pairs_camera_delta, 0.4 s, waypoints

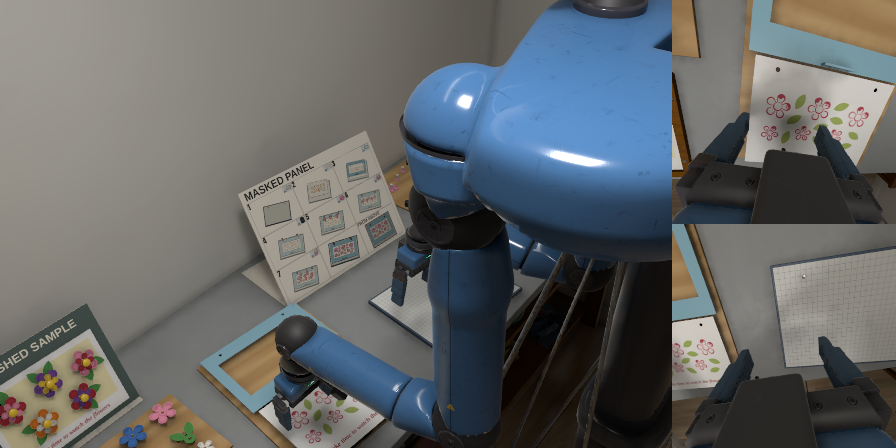R 170 141 1473, -5 79 61, 70 -40 59, 94. L -59 348 1291, 3 70 71, 71 -52 48, 94. Base. Camera 1107, -4 -81 -59

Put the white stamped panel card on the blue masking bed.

R: position x=-80 y=+111 z=-70 rotation rx=+0.0 ry=-0.5 rz=+4.0 | L: position x=-1 y=+13 z=-3 rotation rx=+0.0 ry=+0.1 rz=+0.3 | base forward=+0 left=+0 turn_left=+0.0
